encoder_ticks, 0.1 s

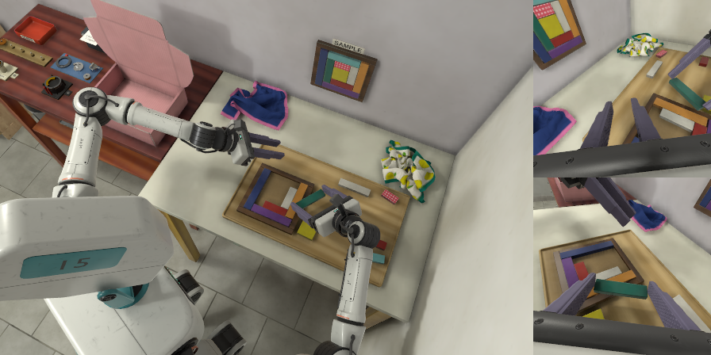R joints 67 34 -57 78 -77 67 -47, 589 -52 79, 15 76 -63, 98 -20 0, 102. L joints 102 50 -106 110 -126 38 53, 615 123 119, 72 -40 -57, -47 -88 1, 36. Torso joints 245. Base. Camera 162 -316 1131, 32 34 -89, 74 -68 0
2813,2438,1400,2932,1167,2809,1518,102,3214,2622,846,3304,620,2481,2655,36,245,0,0,2048

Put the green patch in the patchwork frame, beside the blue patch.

2823,2389,1395,2892,1192,2854,1453,96,3249,2660,798,3243,847,2357,2367,36,244,0,0,2048
